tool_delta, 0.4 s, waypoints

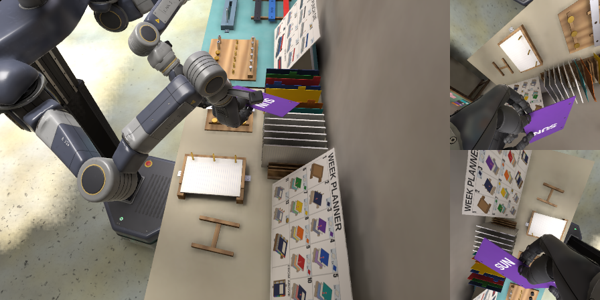R 35 582 523, 48 48 73, -18 87 -46, 0, tips 15 39 124, 23 52 125, 6 52 125, -10 40 65, -21 39 59. L -52 595 580, 98 19 -11, 22 -87 44, 0, tips 14 -41 124, 23 -52 125, 5 -52 125, -10 -43 56, -22 -42 51. Base. Camera 956, -4 84 55, 100 5 0

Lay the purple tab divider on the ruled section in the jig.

R503506494t502520492i498491496m499491496r500500496l501500497 L501500479500500500502t500504500i500496500m500496500r500500499l501501501 B500500500
